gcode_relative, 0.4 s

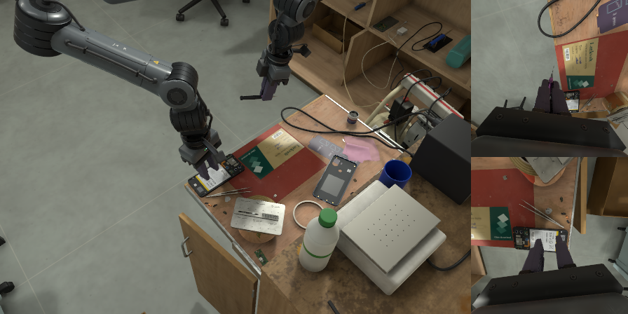R 538 30 835, 7 14 -99, 55 -83 -8, 26. L 372 246 889, -1 -19 -98, 100 -1 -1, 8. Camera 1135 -69 1696, -57 17 -80, 29 96 -1

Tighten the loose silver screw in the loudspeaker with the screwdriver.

T1 G91 G1 X-6.2 Y24.8 Z33.4 A7.1 B-6.4 C12.1 S25.9
T2 G91 G1 X34.9 Y-10.3 Z-4.7 A-7.7 B0.1 C-0.5 S5.9
